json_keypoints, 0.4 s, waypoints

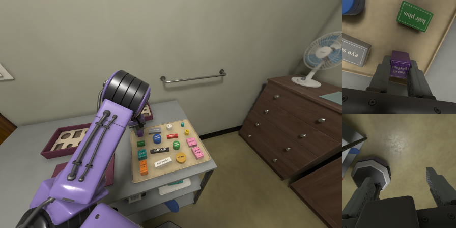R 486 -470 304, 0 0 -100, 0 -100 0, 94. L 491 414 38, 0 0 -100, -72 70 0, 31. Base. Camera 128 34 597, 70 31 -65, 40 -92 0
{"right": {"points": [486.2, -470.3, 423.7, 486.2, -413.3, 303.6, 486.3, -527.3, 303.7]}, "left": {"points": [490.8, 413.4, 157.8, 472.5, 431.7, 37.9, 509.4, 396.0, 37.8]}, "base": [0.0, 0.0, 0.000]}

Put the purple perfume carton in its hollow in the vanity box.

{"right": {"points": [485.4, -470.9, 423.8, 485.4, -414.0, 303.8, 485.5, -528.0, 303.9]}, "left": {"points": [486.3, 419.5, 203.1, 470.0, 436.4, 83.1, 502.8, 403.7, 83.0]}, "base": [0.0, 0.0, -0.001]}
